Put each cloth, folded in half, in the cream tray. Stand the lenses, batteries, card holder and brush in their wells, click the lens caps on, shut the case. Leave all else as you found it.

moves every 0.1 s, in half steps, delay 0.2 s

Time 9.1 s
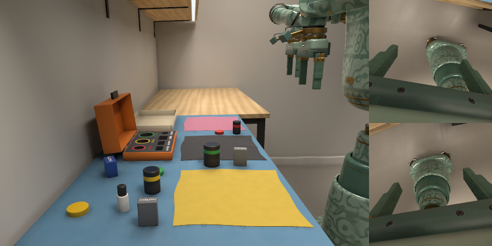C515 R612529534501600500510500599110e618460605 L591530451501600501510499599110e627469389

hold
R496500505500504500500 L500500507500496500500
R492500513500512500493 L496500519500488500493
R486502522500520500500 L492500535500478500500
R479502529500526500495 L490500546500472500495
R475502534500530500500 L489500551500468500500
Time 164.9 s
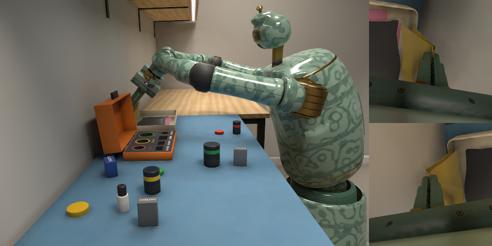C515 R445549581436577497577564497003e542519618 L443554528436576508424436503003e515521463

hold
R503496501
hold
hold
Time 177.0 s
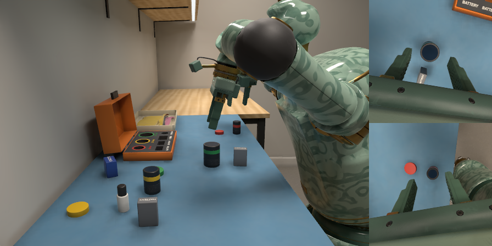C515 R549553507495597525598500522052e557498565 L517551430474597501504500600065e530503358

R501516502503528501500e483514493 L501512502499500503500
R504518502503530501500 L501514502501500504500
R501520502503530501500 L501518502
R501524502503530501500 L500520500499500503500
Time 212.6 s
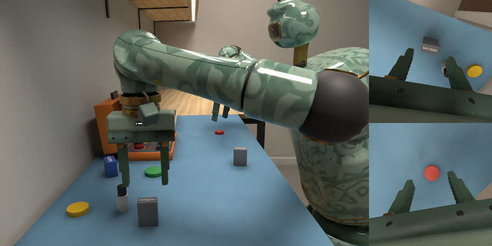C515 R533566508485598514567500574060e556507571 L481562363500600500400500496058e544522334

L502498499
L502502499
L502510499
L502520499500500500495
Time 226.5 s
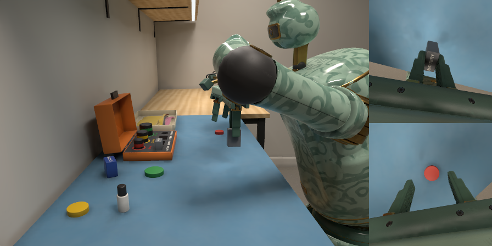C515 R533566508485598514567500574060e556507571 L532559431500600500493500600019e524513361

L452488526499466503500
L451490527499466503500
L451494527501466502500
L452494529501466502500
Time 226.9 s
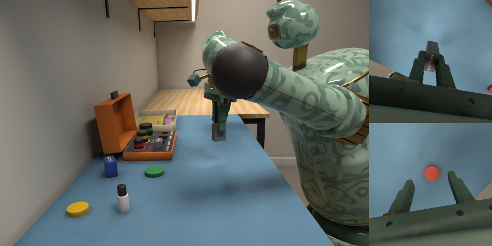C515 R533566508485598514567500574060e556507571 L522556437501600500467500595019e522511366

L453496527501466502500
L455496526501466502500
L461498525501466502500
L464498525501466502500
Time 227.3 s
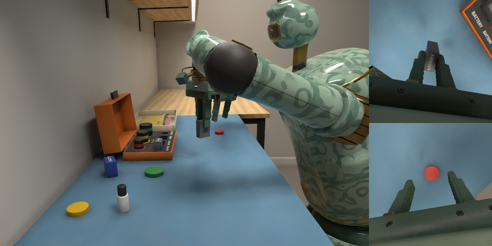C515 R533566508485598514567500574060e556507571 L511555443501600500444501583019e520510373

L465498527501466502500
L468498527501466502500
L468498527499466503500
L468498527499466503500
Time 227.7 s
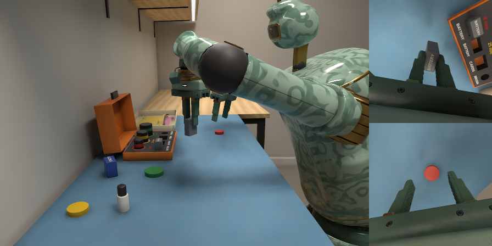C515 R533566508485598514567500574060e556507571 L502555448501600500425501566019e518510379

L468498527501466502500
L468500527501466502500
L468500527501466502500
L467498526501466502500
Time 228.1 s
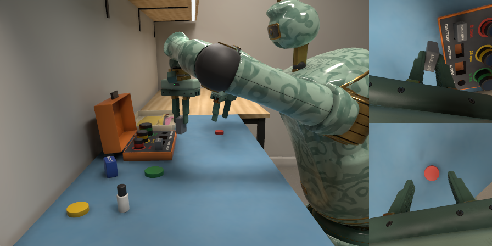C515 R533566508485598514567500574060e556507571 L495555454501600499410501544019e516511387

L463498523501466502500
L462502522501466502500
L459516521501472502500
L459530518499480503500
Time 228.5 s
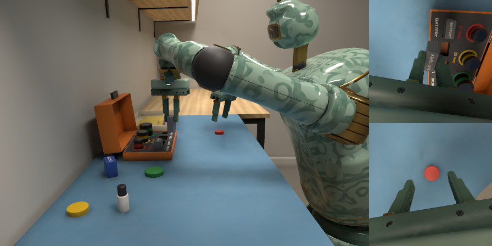C515 R533566508485598514567500574060e556507571 L487555459501600500402501520019e515511395

L475538510499490503500
L492536503
L500522500
hold
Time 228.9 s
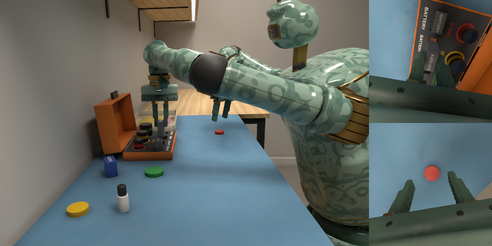C515 R533567508485598514567500574060e556507571 L479561463500600499400500504019e514515401

hold
hold
L502498499
hold
hold
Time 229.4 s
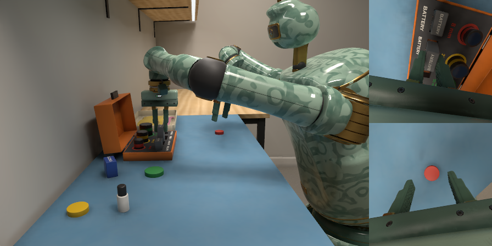C515 R533566508485598514567500574060e556507571 L479564463500600499400500504019e513517401

L500502500
L500504500
L501504502
L501504502
hold
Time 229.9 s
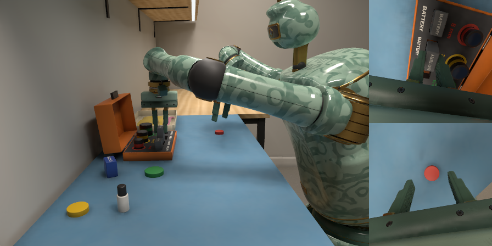C515 R533566508485598514567500574060e556507571 L479565463500600499400500504019e513518401

L502502499
L502504499
L502506499
L500508500
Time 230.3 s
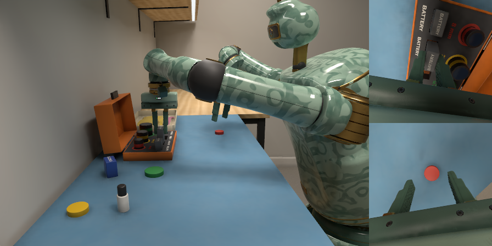C515 R533566508485598514567500574060e556507571 L479566463500600499400500504019e513518401

L501508502
hold
hold
L502496499
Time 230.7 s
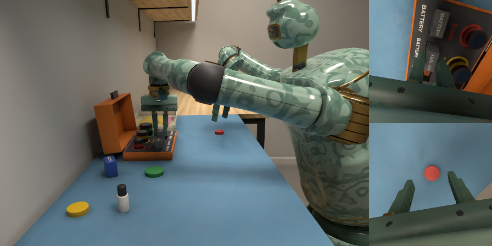C515 R533566508485598514567500574060e556507571 L479568463500600499400500504019e513519401

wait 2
L502502499
L502504499
L502508499
L502508499
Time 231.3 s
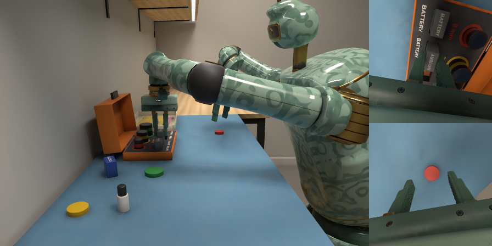C515 R533566508485598514567500574060e556507571 L479568463500600499400500504019e513519401

L501510502
L501510502e497518499
L502508499e498516497
L502504499e499506496
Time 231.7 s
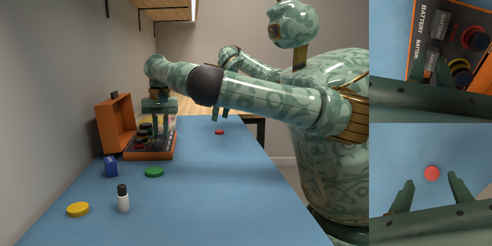C515 R533566508485598514567500574060e556507571 L479570463500600499400500504019e512521400

hold
hold
hold
L502498499500500500509
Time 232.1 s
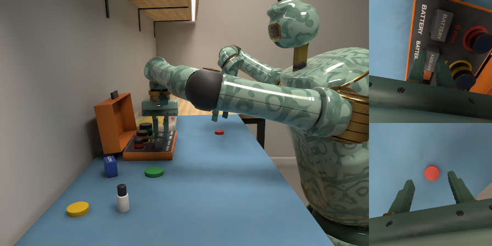C515 R533567508485598514567500574060e556507571 L479572463500600499400500504019e512523400

hold
L500498500500500500512
hold
hold
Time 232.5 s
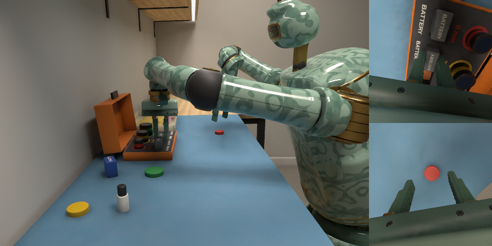C515 R533566508485598514567500574060e556507571 L479572463500600499400500504020e512523400

hold
L502476499
L502454499
L502442499503498501500
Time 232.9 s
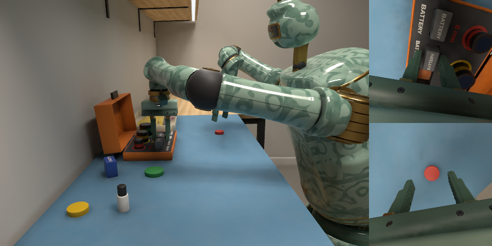C515 R533566508485598514567500574060e556507571 L479571463500600499400500504031e512523400

L502442496506496501506
L494448477510490500500
L488458458517486500504
L480468433520486501500
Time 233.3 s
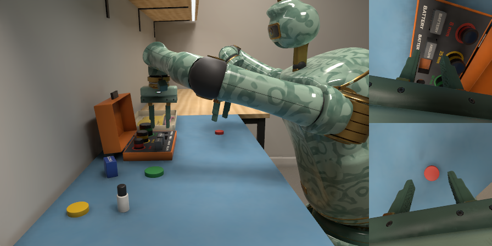C515 R533566508485598514567500574060e556507571 L479560463499600502400499502037e514517400

L475474418520486501504
L471480416517486500500
L467484418517484500500
L460490425516482501500
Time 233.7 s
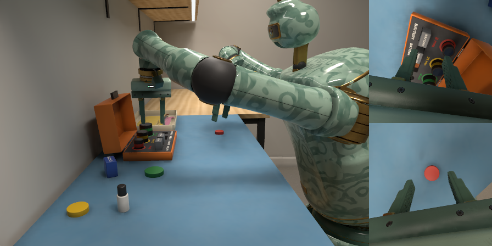C515 R533566508485598514567500574060e556507571 L474553448498599517400499491045e514517384

L451498429515480504503
L440504435514480503500
L431506436514478503500
L434510446513476505500
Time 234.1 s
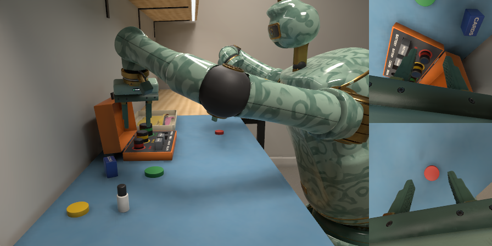C515 R533566508485598514567500574060e556507571 L464552431493596527403499477048e517520370

L443516459512478506500
L458530478508484504500
L475544493506490501500
L490548500
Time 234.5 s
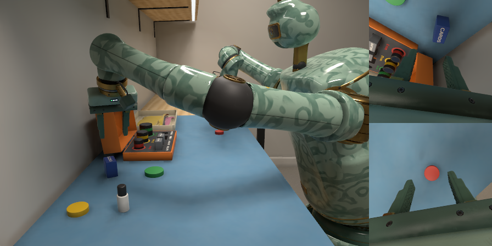C515 R533566508485598514567500574060e556507571 L451555421486593534408500462048e517524366

L497542499
L500524500
hold
hold
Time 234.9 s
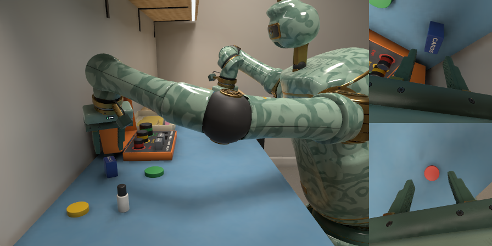C515 R533566508485598514567500574060e556507571 L448565420485592535409501459048e517530365

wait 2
L502508499
L503518498501500502497
L502528496
L502534496
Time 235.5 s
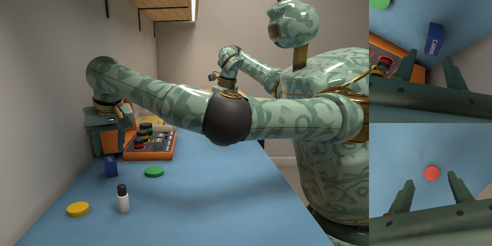C515 R533566508485598514567500574060e556507571 L448566420484592535409500459048e517531365

L502528496
L503520498
L502508499
hold
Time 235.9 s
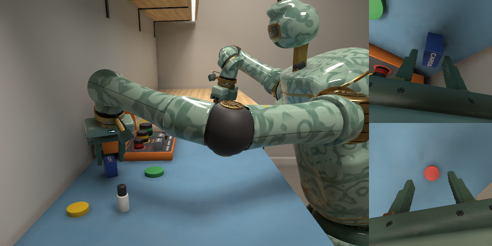C515 R533566508485598514567500574060e556507571 L448573419484592536409500459045e517535363

hold
hold
L503498501500500500467
hold
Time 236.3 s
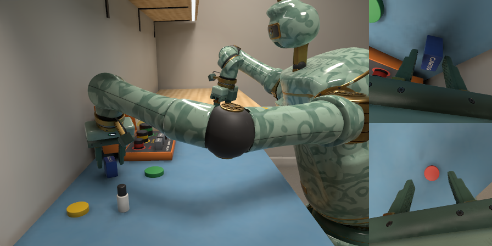C515 R533566508485598514567500574060e556507571 L448574419484592536409500459045e517536363

hold
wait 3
L502474499
L502448499
L503430501
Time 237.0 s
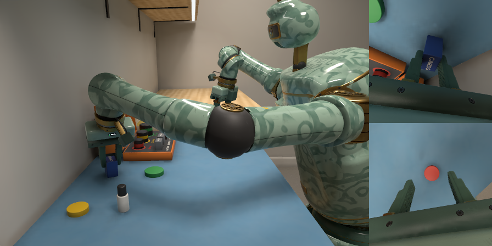C515 R533566508485598514567500574060e556507571 L449574419484592536409500459027e517536363

L508428502
L521438510499508498500
L539454521499518498500
L563466542500522500500
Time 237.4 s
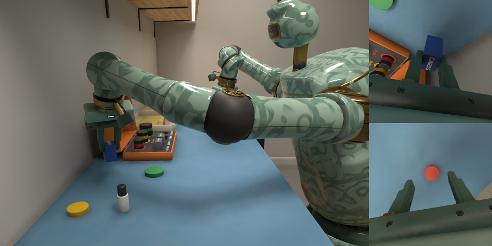C515 R533566508485598514567500574060e556507571 L449561419484592536409500459027e518529364

L576472557500522500500
L577480566500522500500e496498508
L567488573500524500500e491504518
L552496576502520499500
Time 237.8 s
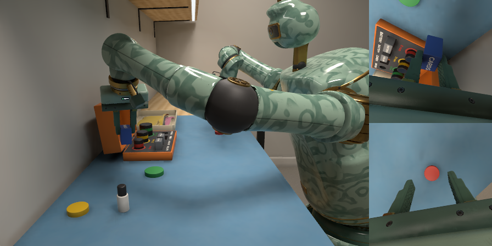C515 R533566508485598514567500574060e556507571 L461553428489592537404500472027e519525363

L540500579501518497500
L533498582500516500500
L530500586500514500500
L529502587500514500500
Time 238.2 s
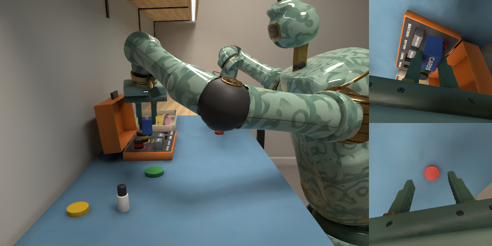C515 R533566508485598514567500574060e556507571 L472552444495592538401500488027e516525369

L524504588501516502500
L519504587501514502500
L515510582500510500500
L510530566501506502500
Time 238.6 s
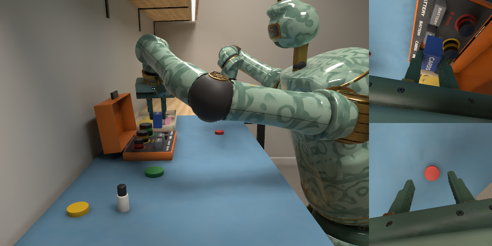C515 R533566508485598514567500574060e556507571 L478552463500592538400500499027e513524383

L504548548
L501552526
L501542509502500499500
L502524499
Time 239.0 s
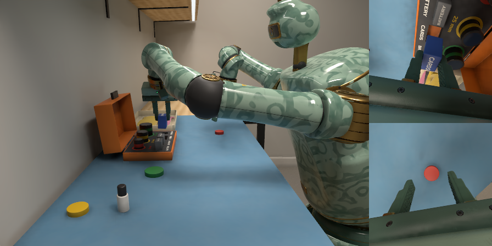C515 R533566508485598514567500574060e556507571 L480559477501592538400500504027e511527395

hold
hold
hold
L499500498
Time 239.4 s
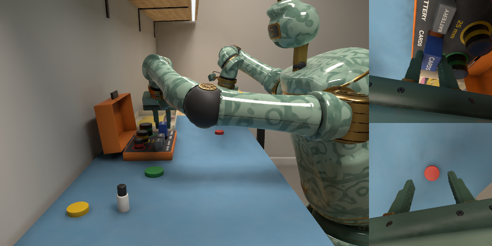C515 R533566508485598514567500574060e556507571 L480565478502592539400500504027e510531395

L499504498
L499504498
L499504498
hold
L502502499
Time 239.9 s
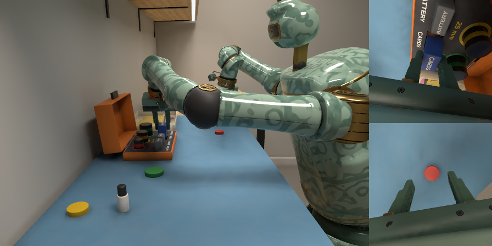C515 R533566508485598514567500574060e556507571 L479566478502592539400500504027e510531395

L502502499
L502504499
L503508501
L503510501
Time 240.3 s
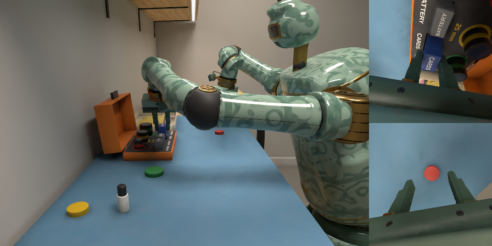C515 R533566508485598514567500574060e556507571 L479567478502592539400500504027e510532395

hold
hold
hold
L500502500
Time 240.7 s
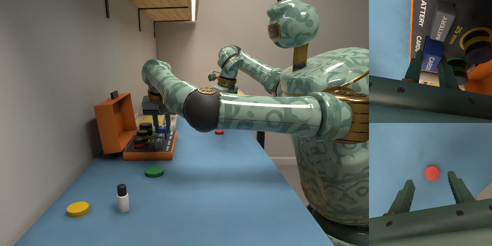C515 R533566508485598514567500574060e556507571 L479568478502592539400500504027e510533394

L500504500
L502508499
L503510501
L503510501
L501510502
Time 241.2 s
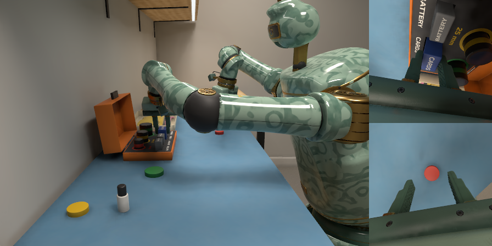C515 R533566508485598514567500574060e556507571 L479570478502592539400500504027e510534394

L500508500
L502504499
L502502499
hold
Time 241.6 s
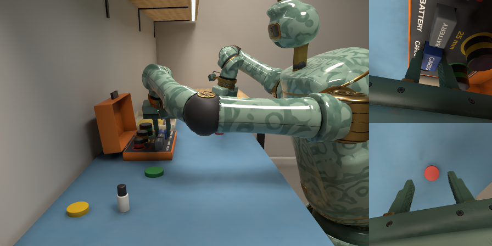C515 R533566508485598514567500574060e556507571 L479572478502592539400500504027e510535394

hold
hold
L502498499500500500508
hold
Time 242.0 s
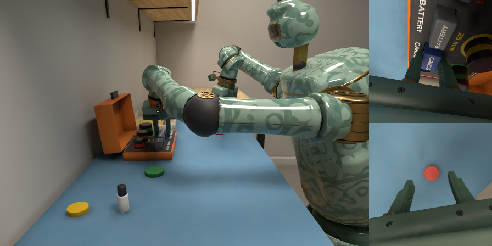C515 R533566508485598514567500574060e556507571 L479572478502592539400500504027e510536394

L500498500500500500512
hold
hold
hold
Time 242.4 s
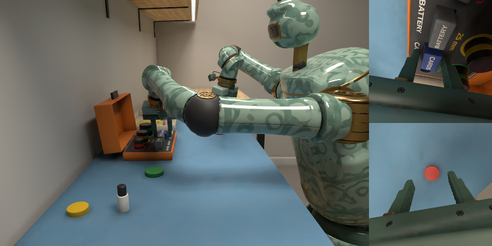C515 R533566508485598514567500574060e556507571 L479572478502592539400500504039e510535394

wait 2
L503474498
L502450496
L502438492
L501440484498500501500
L499454471496500501500
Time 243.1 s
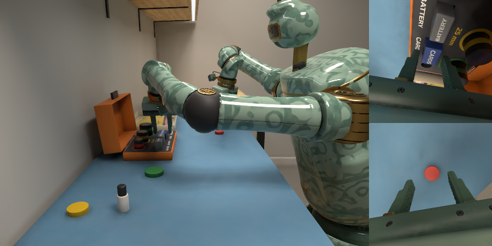C515 R533566508485598514567500574060e556507571 L479567478502592539400500504039e510532394

L496468456496500501503
L494478439496500501500
L493482422496500501500
L491484409494500499500
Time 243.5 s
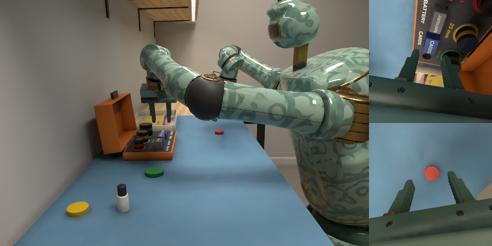C515 R533566508485598514567500574060e556507571 L479557472501593537400500504043e511526391

L490486402494500499500e515496434
L489490396494500499500
L489492393493500500500
L489494393493500500500
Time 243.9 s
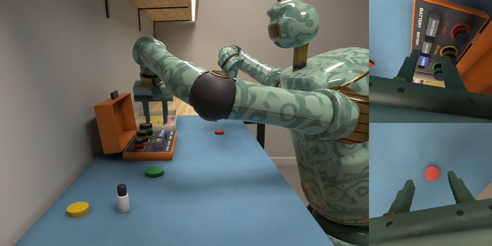C515 R533566508485598514567500574060e556507571 L477554453501594534400500504042e514524377

L489494396494500499500
L488498401494500499500
L489498403494500499503
L488498399493500500500
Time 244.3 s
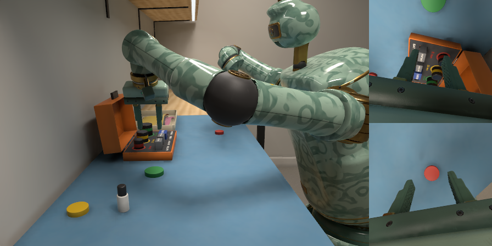C515 R533566508485598514567500574060e556507571 L474553431501595531400500504042e519522363

L486498393493500500500
L484500389494500499500
L483502388494500499500
L484502392494500499500
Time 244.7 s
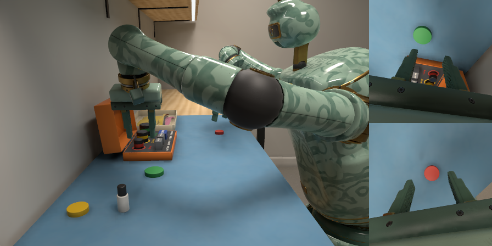C515 R533566508485598514567500574060e556507571 L471553409501596527400500504045e526521353

L485500401494500499500
L488502416494500502500
L489504432494500502500
L494512456
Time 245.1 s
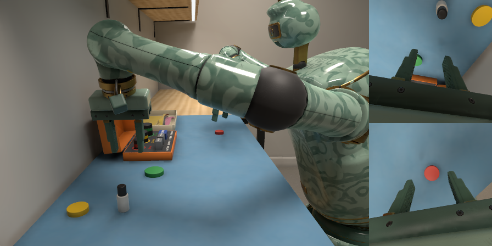C515 R533566508485598514567500574060e556507571 L468554386501597524400500504045e531520346

L497518475496500501500
L500530490
L501538497
L500526500
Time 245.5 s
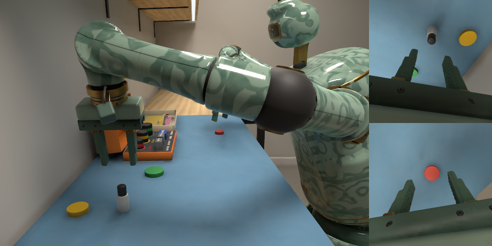C515 R533566508485598514567500574060e556507571 L466556375501598521400500504045e533521344

hold
hold
hold
hold
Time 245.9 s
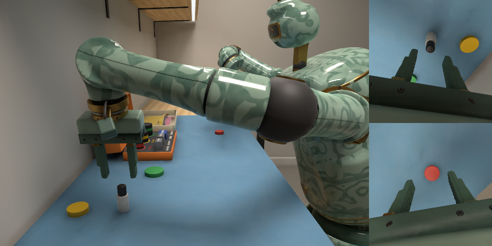C515 R533566508485598514567500574060e556507571 L466562375501598521400500504045e533523343

L501508502
L503518501500500500496
L503530501
L503536501
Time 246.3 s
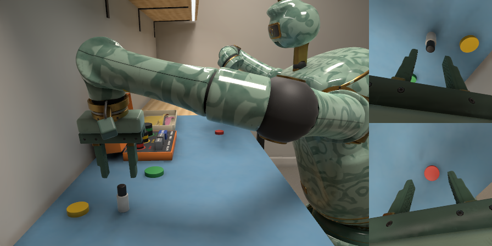C515 R533566508485598514567500574060e556507571 L466562375500598521400500504045e533524343

L503538501
L502536499500500500496
L502528499
L503520501
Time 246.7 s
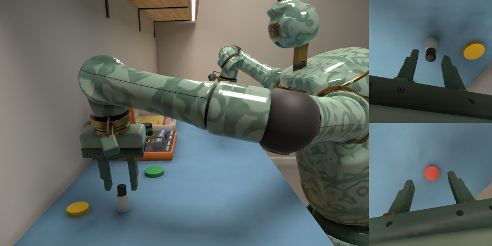C515 R533566508485598514567500574060e556507571 L466570375501598520400500504041e533527342

L501510502
hold
hold
hold
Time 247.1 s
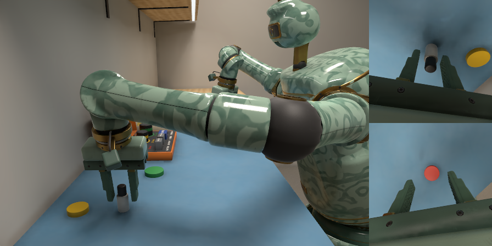C515 R533566508485598514567500574060e556507571 L467575375501598520400500504037e534530341

L502498499500500500472
hold
hold
hold
hold
